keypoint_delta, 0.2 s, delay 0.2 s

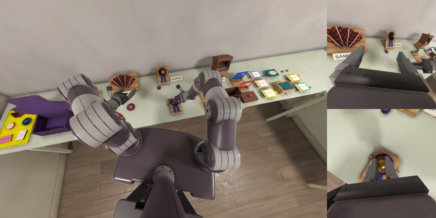R 102 823 493, -42 84 34, 62 0 78, 24. L -250 644 458, 32 37 87, 94 -23 -24, 94. Camera 910, 0 90 43, 100 0 0

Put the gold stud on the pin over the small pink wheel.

R499503500506500507494500492 L500500500500500500500500500
